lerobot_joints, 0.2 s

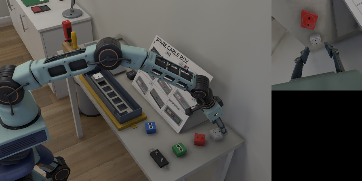R joints 22 69 -13 51 31 37 -34, 753 -330 75, 46 -9 -88, 18 98 0, 67. Torso joints 385. Base. Camera 18 -889 974, 39 67 -64, 87 -50 0
{"j1.pos": 21.6, "j2.pos": 68.6, "j3.pos": -13.0, "j4.pos": 51.0, "j5.pos": 30.7, "j6.pos": 36.8, "j7.pos": -34.0, "grip.pos": 48, "t1.pos": 385.1, "forward.pos": 0.0, "left.pos": 0.0, "turn_left.pos": 0.0}

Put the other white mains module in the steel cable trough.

{"j1.pos": 21.7, "j2.pos": 70.5, "j3.pos": -12.3, "j4.pos": 51.0, "j5.pos": 31.0, "j6.pos": 34.8, "j7.pos": -34.5, "grip.pos": 48, "t1.pos": 385.1, "forward.pos": 0.0, "left.pos": 0.0, "turn_left.pos": 0.0}
